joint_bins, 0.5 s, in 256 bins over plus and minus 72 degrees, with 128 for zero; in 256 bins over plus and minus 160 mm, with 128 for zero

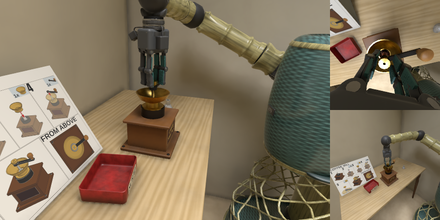R joints 117 13 86 93 -64 -91 -59, 650 159 228, 0 0 -100, -66 -75 0, 36. Torso joints 458. Camera 559 778 388, 8 -92 -39, -99 -10 3

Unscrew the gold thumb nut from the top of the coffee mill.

140 126 114 128 139 139 225 83 128
